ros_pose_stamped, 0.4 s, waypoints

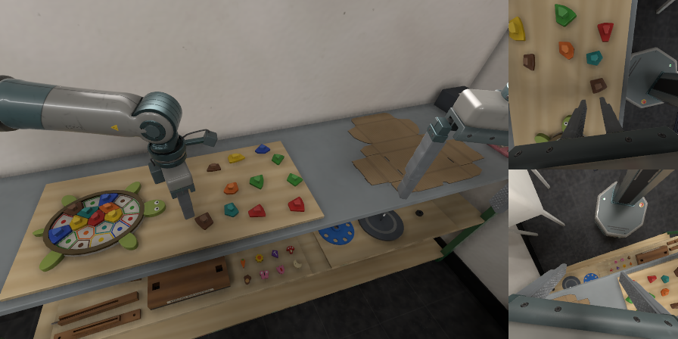R 440 -243 262, 0 0 -100, 0 100 0, 128. L 457 254 74, 0 1 -100, -78 -63 -1, 32. Base. Camera 135 16 568, 69 14 -71, 20 -98 0
right_pose: {position: {x: 0.4397, y: -0.2427, z: 0.2623}, orientation: {x: 0.000, y: -1.000, z: 0.001, w: 0.001}}
right_gripper: {position: 0.1280}
left_pose: {position: {x: 0.4573, y: 0.2537, z: 0.0736}, orientation: {x: -0.902, y: 0.432, z: 0.002, w: 0.004}}
left_gripper: {position: 0.0324}
base: {forward: 0.0000, left: 0.0000, turn_left: 0.000}

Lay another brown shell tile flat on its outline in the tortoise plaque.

right_pose: {position: {x: 0.4395, y: -0.2428, z: 0.2623}, orientation: {x: 0.000, y: -1.000, z: 0.001, w: 0.001}}
left_pose: {position: {x: 0.4609, y: 0.2166, z: 0.0543}, orientation: {x: -0.923, y: 0.384, z: 0.000, w: 0.001}}
base: {forward: -0.0008, left: 0.0001, turn_left: 0.000}
